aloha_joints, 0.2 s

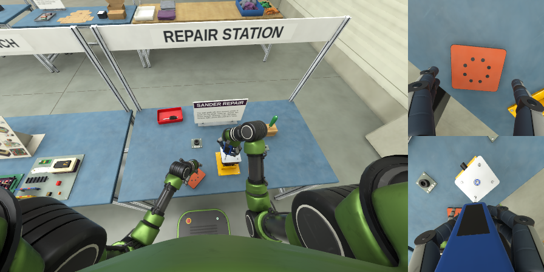R joints -3 -4 133 30 -100 143, 421 -150 281, -1 -1 -100, -60 -80 1, 35, tips 0 -27 144, 12 25 146, -12 25 146. L joints -27 -15 105 14 -52 158, 378 44 61, 0 0 -100, 72 -70 0, 126, tips 0 75 146, 12 -74 147, -12 -74 147. Torso joints 813. Base. Head -4 58. Camera 99 -4 944, 53 -4 -85, -7 -100 0
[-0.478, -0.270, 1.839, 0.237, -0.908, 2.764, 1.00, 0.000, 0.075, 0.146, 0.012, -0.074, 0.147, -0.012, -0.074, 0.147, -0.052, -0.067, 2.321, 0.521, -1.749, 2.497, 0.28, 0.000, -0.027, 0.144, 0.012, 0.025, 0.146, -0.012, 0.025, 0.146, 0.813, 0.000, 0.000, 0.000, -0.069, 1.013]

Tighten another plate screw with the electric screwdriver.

[-0.477, -0.269, 1.840, 0.237, -0.910, 2.764, 1.00, 0.000, 0.075, 0.146, 0.012, -0.074, 0.147, -0.012, -0.074, 0.147, -0.050, -0.075, 2.310, 0.520, -1.738, 2.489, 0.16, 0.000, 0.015, 0.121, 0.012, -0.007, 0.132, -0.012, -0.006, 0.133, 0.812, 0.000, 0.000, 0.000, -0.070, 1.013]
